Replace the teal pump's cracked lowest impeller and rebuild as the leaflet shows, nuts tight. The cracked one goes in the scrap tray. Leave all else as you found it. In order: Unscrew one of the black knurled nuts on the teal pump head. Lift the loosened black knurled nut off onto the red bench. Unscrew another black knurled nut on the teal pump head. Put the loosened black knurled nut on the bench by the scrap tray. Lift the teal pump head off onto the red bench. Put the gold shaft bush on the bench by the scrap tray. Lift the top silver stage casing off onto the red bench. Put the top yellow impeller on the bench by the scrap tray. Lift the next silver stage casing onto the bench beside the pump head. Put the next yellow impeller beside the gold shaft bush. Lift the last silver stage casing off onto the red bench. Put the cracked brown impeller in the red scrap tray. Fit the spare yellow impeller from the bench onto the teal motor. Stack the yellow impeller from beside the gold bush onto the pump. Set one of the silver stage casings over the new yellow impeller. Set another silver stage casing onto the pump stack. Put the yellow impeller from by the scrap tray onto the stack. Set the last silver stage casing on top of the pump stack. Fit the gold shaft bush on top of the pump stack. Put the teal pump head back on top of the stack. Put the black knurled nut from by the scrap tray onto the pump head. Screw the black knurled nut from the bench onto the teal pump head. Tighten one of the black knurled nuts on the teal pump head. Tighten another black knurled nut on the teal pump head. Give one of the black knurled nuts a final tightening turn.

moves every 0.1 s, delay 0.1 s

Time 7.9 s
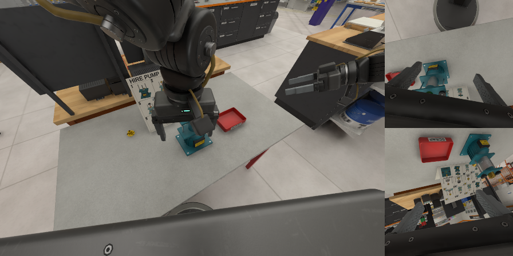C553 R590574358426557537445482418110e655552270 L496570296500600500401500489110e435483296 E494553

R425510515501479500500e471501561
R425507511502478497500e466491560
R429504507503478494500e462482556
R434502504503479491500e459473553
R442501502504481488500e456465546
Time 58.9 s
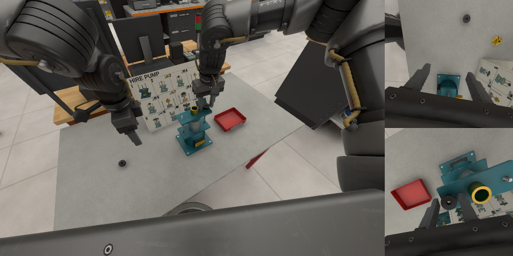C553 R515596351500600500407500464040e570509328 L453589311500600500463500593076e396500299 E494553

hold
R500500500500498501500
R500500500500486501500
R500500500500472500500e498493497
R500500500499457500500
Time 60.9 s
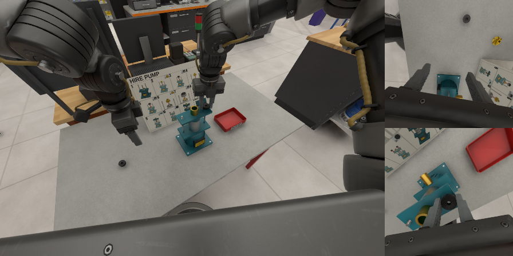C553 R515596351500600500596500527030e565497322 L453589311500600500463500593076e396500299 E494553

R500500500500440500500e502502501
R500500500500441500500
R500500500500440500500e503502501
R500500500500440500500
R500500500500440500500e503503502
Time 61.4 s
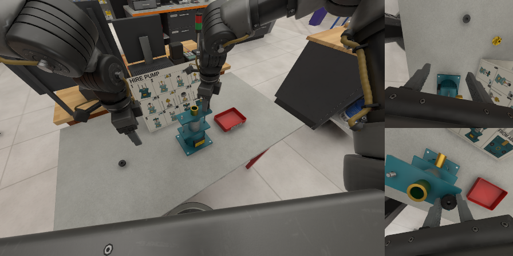C553 R515595351500600500525500597030e565497322 L453589311500600500463500593076e396500299 E494553

R500500500500441500500
R500500500500441500500e501500500
R500500500500441500500e500499499
R500500500500449500500
R500500500500460500500
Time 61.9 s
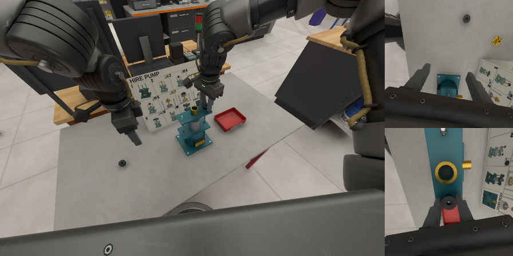C553 R515595351500600500430500571030e565497322 L453589311500600500463500593076e396500299 E494553

R500500500500477500500
hold
hold
hold
R500500500500500500515
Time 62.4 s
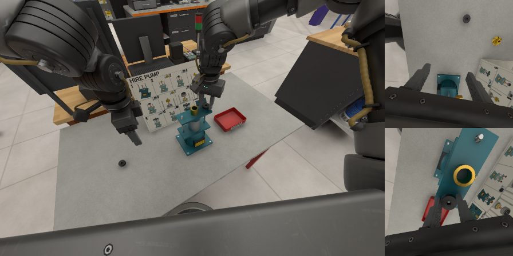C553 R515595351500600500408500540030e564496321 L453589311500600500463500593076e396500299 E494553

R500500500500500500510
hold
hold
R500500500500508500500
R500499499500521500500
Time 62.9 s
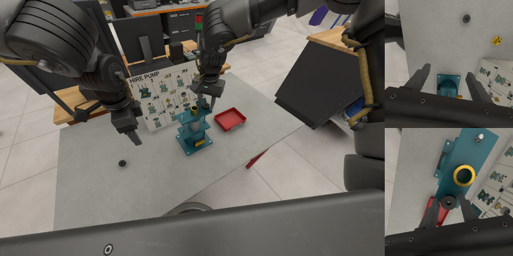C553 R515595351500600500409500541040e564496321 L453589311500600500463500593076e396500299 E494553

R500499500500536500500
R500500500500549500500
R500501500500556500500
R500500500500559500500
R500500500500560500500e506509505
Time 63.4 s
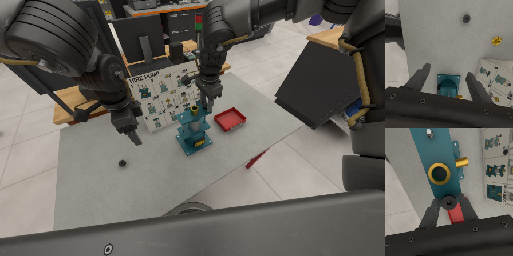C553 R515595351500600500461500592040e566500323 L453589311500600500463500593076e396500299 E494553

R500500500500560500500
R500500499500560500500
R500500500500559500500
R500500500500560500500
R500500500500559500500e502508504
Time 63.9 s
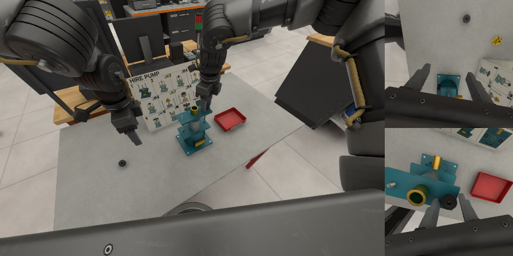C553 R515595351500600500560500580040e569505326 L453589311500600500463500593076e396500299 E494553

R500500500500559500500
R500500500500559499500e499499500
R501500499500560499500
R500500499500559500500e499498499
R500500500500560500500e500499499
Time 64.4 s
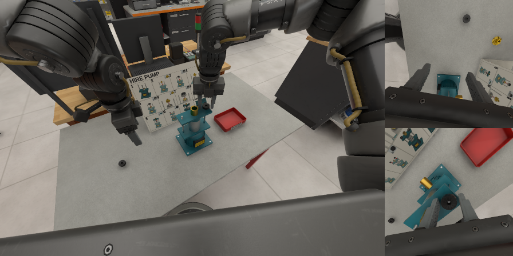C553 R515595351500600500599500488040e570508327 L453589311500600500463500593076e396500299 E494553

R500499500500559500500
R500500500500559500500e499498499
R500501500500560500500
R500500500500560500500e499499500
R500500499500559500500e499499500
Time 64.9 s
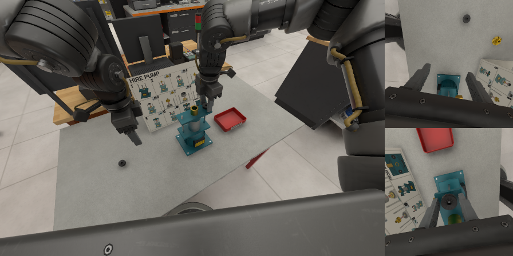C553 R515595351500600500540500408040e569507327 L453589311500600500463500593076e396500299 E494553

R500499500500559500500
R500500500500560500500e499498499
R500500500500560500500
R500500499500559500500e501502501
R500500499500554500500e501499499
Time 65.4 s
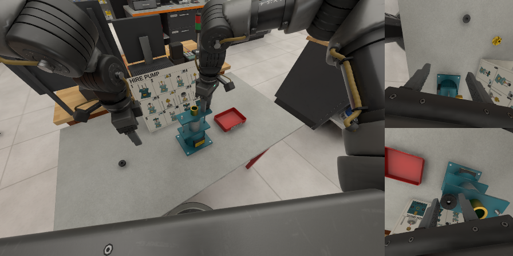C553 R515595351500600500441500419040e569508327 L453589311500600500463500593076e396500299 E494553

R501500500500546500500
R500499500500531500500e500499500
R500499500500515500500
R500500500
hold
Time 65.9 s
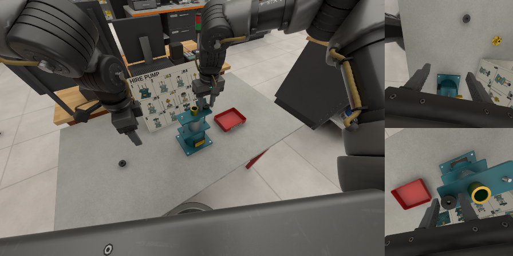C553 R515595351500600500407500464040e569508328 L453589311500600500463500593076e396500299 E494553

R500500500500500501479
hold
hold
hold
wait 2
R500500500500492500500
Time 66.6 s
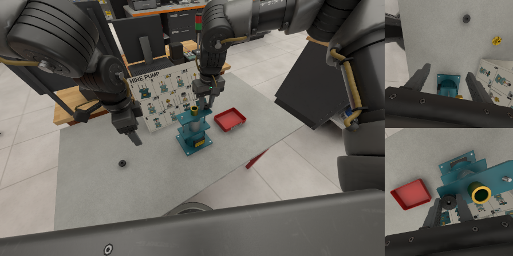C553 R515596351500600500407500464030e570508328 L453589311500600500463500593076e396500299 E494553

R500500500500479500500
R500500500500464500500
R500500500500451500500e495490495
R500500500500444499500
R500500500500440499500
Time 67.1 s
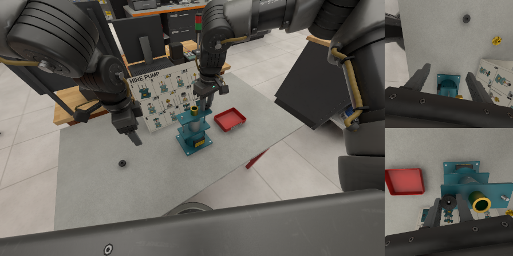C553 R515596351500600500431500427030e569506327 L453589311500600500463500593076e396500299 E494553

R500500500500440500500e494489494
R500500500500440500500
R500500500500440500500
R500500500500440500500e494489493
R500500500500440500500
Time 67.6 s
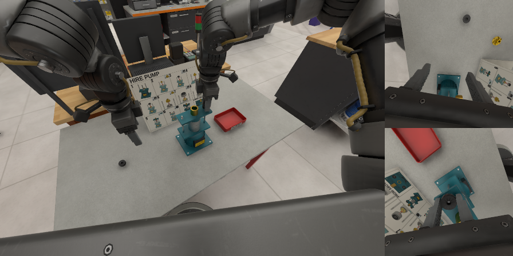C553 R515595351500600500528500404030e567501324 L453589311500600500463500593076e396500299 E494553

R500500500500440500500
R500500500501441500500e499497498
R500500500501441500500e501500500
R500500500500441500500e502501501
R500500500500440500500
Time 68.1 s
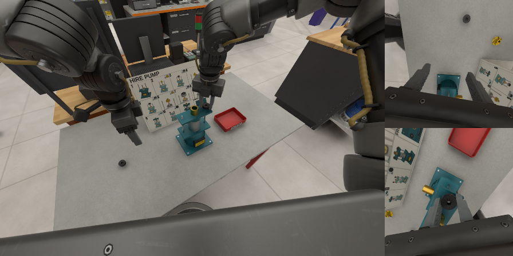C553 R515595351500600500597500476030e565497322 L453589311500600500463500593076e396500299 E494553

R500500500500441500500e501501501
R500500500500440500500
R500500500500440500500e503502502
R500500500500441500500
R500500500500440500500e502502501
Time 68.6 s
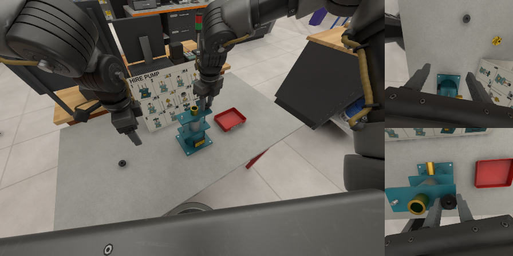C553 R515595351500600500570500571030e565497322 L453589311500600500463500593076e396500299 E494553

R500500500500440500500
R500500500500441500500e502502501
R500500500500441500500
R500500500500440500500e500500500
R500500500500440500500e500500500
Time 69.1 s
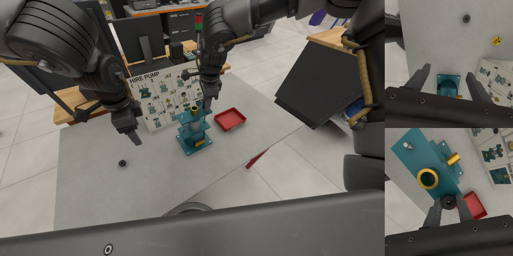C553 R515595351500600500474500597030e565497322 L453589311500600500463500593076e396500299 E494553

R500500500500445500500
R500500500500454500500
R500500500500468500500
R500500500500484500500
hold
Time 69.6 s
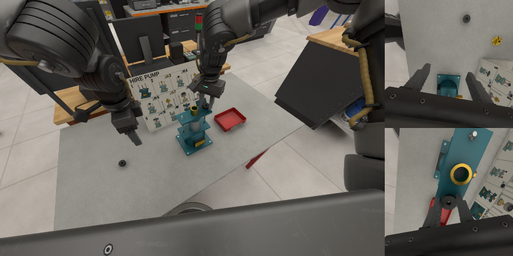C553 R515595351500600500410500544030e564496321 L453589311500600500463500593076e396500299 E494553

hold
R500500500500500500514
R500500500500500500510
hold
hold
R500500499500503500500
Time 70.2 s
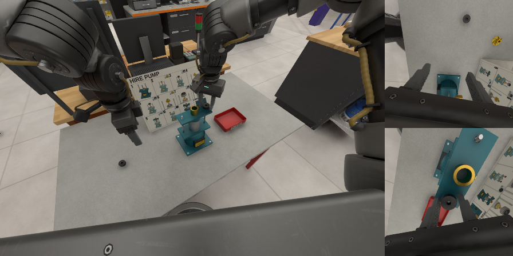C553 R515595351500600500408500540044e564496321 L453589311500600500463500593076e396500299 E494553

R500500499500514500500
R500500500500528500500
R500500500500543500500
R500500500500553500500
R500500500500558500500
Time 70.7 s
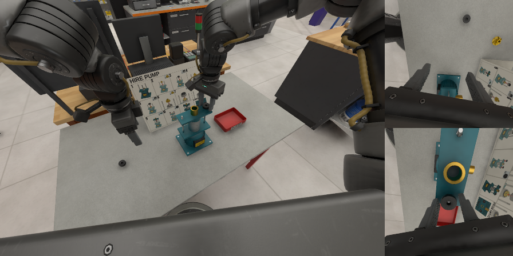C553 R515595351500600500428500569040e565498322 L453589311500600500463500593076e396500299 E494553

R500499500500560500500
R500500500500560500500
R500500500500559500500e504508504
R500501500500559500500
R500500500500560500500
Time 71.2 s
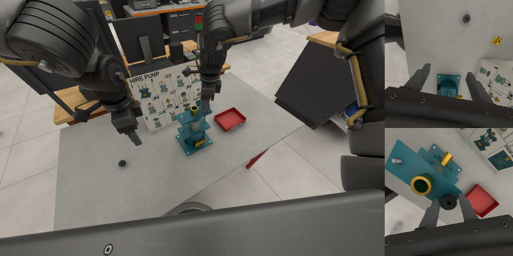C553 R515595351500600500522500598040e568503325 L453589311500600500463500593076e396500299 E494553

R500500500500560500500
R500500500500559500500
R500500500500560500500e501505503
R501500499500560500500e498498499
R500499499500559500500
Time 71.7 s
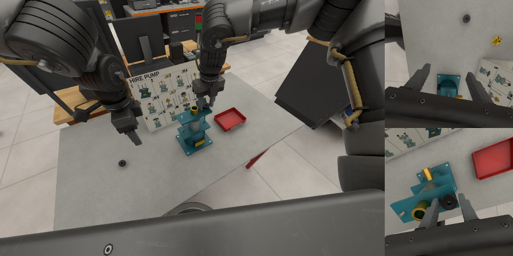C553 R515595351500600500596500530040e570508327 L453589311500600500463500593076e396500299 E494553

R500499499500559500500e498498499
R500500500500560500500
R500500500500560500500e498500500
R501501500499560500500e498498499
R500499500500559500500
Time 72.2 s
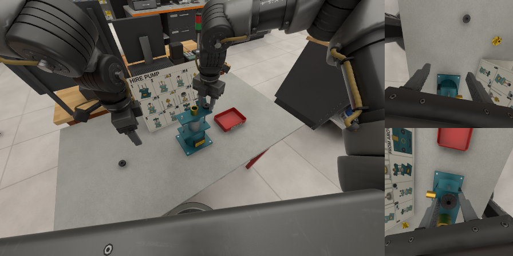C553 R515595351500600500574500432040e570508327 L453589311500600500463500593076e396500299 E494553

R500499500500560500500e499500500
R500500499500560500500e499500500
R500500500500560500500e499500500
R500500500500560500500e499499500
R500500500500560500500
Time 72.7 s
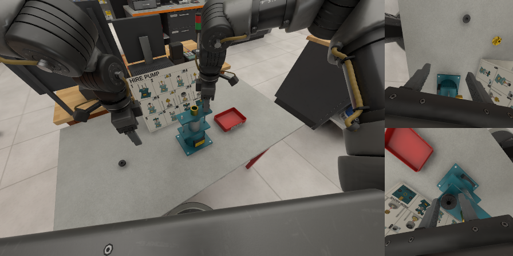C553 R515595351500600500480500402040e569507327 L453589311500600500463500593076e396500299 E494553

R500500500500558500500e502505502
R500501499500550500500e501502501
R501500500500539500500e500496498
R500499499500523500500
hold
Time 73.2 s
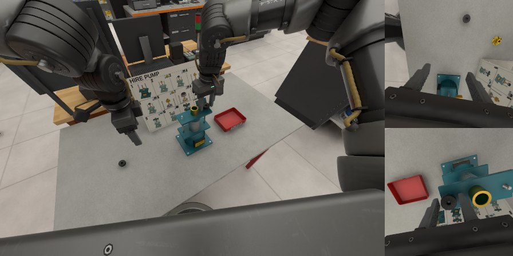C553 R515595351501600500410500456040e569508327 L453589311500600500463500593076e396500299 E494553

hold
R500500500500499501479
hold
R500500500500500500500
R500500500
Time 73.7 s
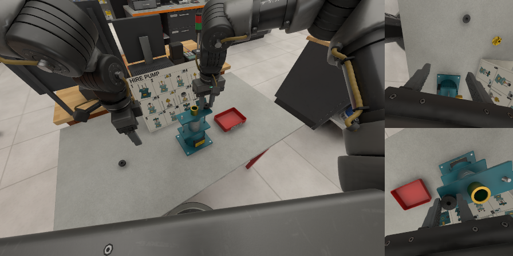C553 R515595351500600500407500464031e570508327 L453589311500600500463500593076e396500299 E494553

R500500500500498500500
R500500500500486500500
R500500500500472500500
R500500500500457500500e496491496
R500500500500447500500
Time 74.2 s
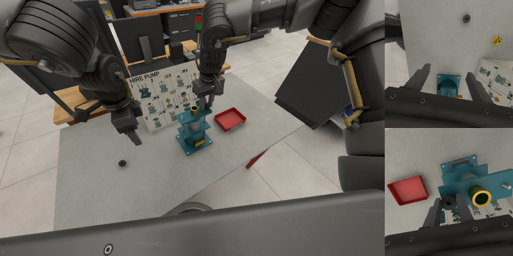C553 R515595351500600500415500447030e570507327 L453589311500600500463500593076e396500299 E494553

R500500500500442500500
R500500500500440500500e494488494
R500500500500440500500
R500500500500441500500
R500500500500440500500e493489493
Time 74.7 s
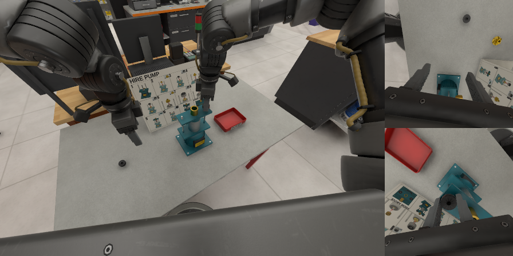C553 R515595351500600500497500400030e567502324 L453589311500600500463500593076e396500299 E494553

R500500500500440500500
R500500500500440500500
R500500500500440500500e498497498
R500500500500440500500
R500500499500440500500e502502501
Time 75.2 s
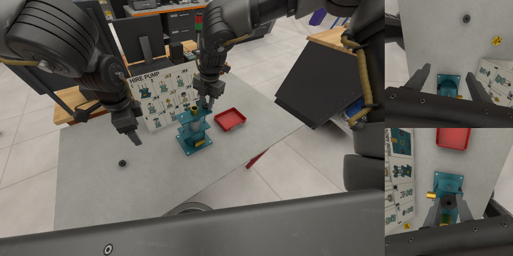C553 R515595351500600500585500447030e565497322 L453589311500600500463500593076e396500299 E494553

R500500499501440500500
R500500499500441500500e502502501
R500500499500441500500
R500500499500441500500e502502502
R500500499500440500500
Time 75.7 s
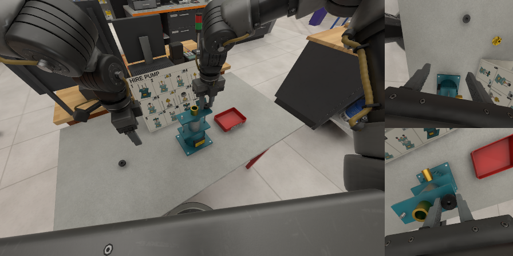C553 R515595351500600500589500546030e565497321 L453589311500600500463500593076e396500299 E494553

R500500499500440500500e501501501
R500500500500440500500
R500500500500441500500e502502501
R500500500500441500500e502502501
R500500500500440500500
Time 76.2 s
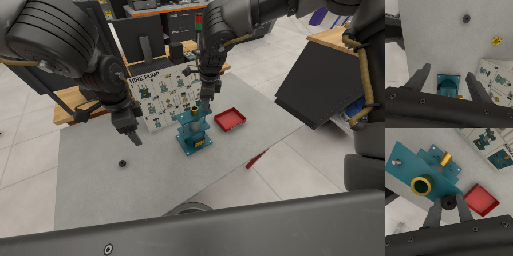C553 R515595351500600500504500600030e565497321 L453589311500600500463500593076e396500299 E494553

R500500500500440500500e500500500
R500500500500442500500
R500500500500450500500
R500500500500460500500
R500500500500477500500
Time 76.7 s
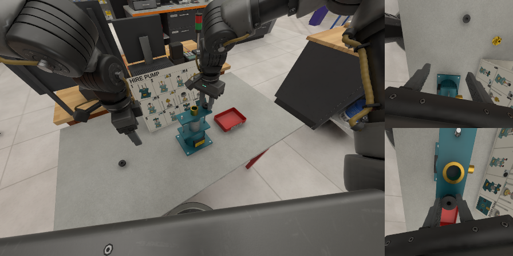C553 R515595351500600500419500558030e564496321 L453589311500600500463500593076e396500299 E494553

R500500500500491500500
R500500500500498500500
hold
hold
R500500500500500500514
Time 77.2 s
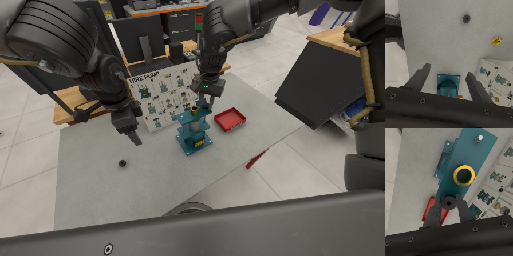C553 R515595351500600500408500540030e564495320 L453589311500600500463500593076e396500299 E494553

R500500500500500500510
hold
hold
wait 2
R500500500500507500500
R500500500500520500500
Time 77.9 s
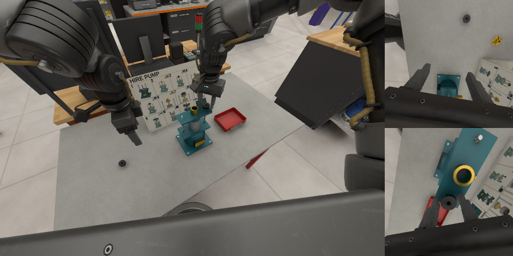C553 R515595351500600500408500540040e564495320 L453589311500600500463500593076e396500299 E494553

R500500500500534500500
R500500500500545500500
R500500500500552500500
R500500500500555500500
R500499500500555500500
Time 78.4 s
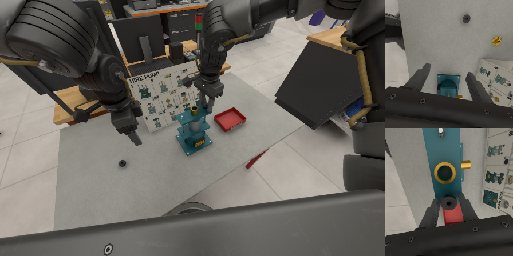C553 R515595351500600500447500585040e566499322 L453589311500600500463500593076e396500299 E494553

R500500499500555500500e504507504
R500500500500555500500
R500500500500555500500
R500500500500555500500
R500500500500555500500
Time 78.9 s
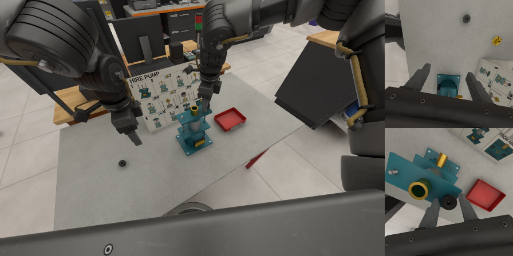C553 R515595351500600500540500592040e568503325 L453589311500600500463500593076e396500299 E494553

R500500500500554500500
R500500500500555500500e502508504
R500500499500556500500e500502501
R500500499500556500500e498498499
R500500500500555500500
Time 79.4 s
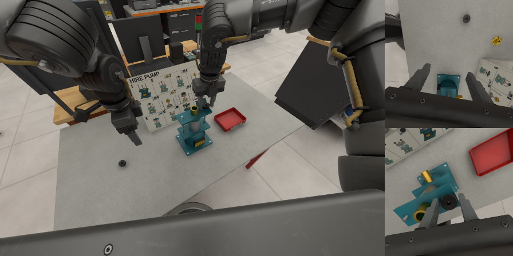C553 R515595351500600500598500519040e570507327 L453589311500600500463500593076e396500299 E494553

R500500500500554500500e498499500
R501500500500555500500e498498499
R500499500500555500500
R500500499500551500500e499499499
R500500500500543500500
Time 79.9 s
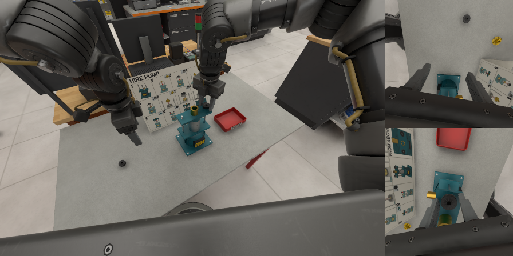C553 R515595351500600501572500431040e570507327 L453589311500600500463500593076e396500299 E494553

R500500500500528500500
R500500499499514500500
hold
hold
R500500500500499500479
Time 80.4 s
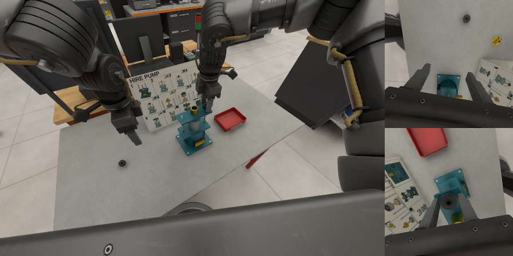C553 R515595351500600500536500407040e569507327 L453589311500600500463500593076e396500299 E494553

hold
hold
hold
R500500500500493500500e499495498
R500500500500481500500
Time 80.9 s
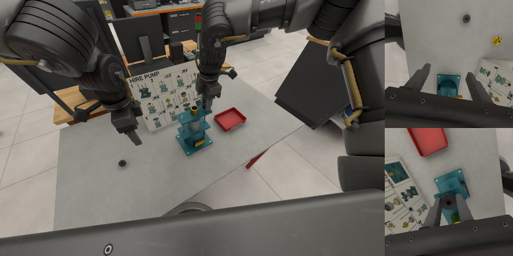C553 R515595351500600500537500407030e569507327 L453589311500600500463500593076e396500299 E494553

R500500500500467500500
R500500500500455500500
R500500500500448500500
R500500500500445500500e497489494
R500500500500445500500
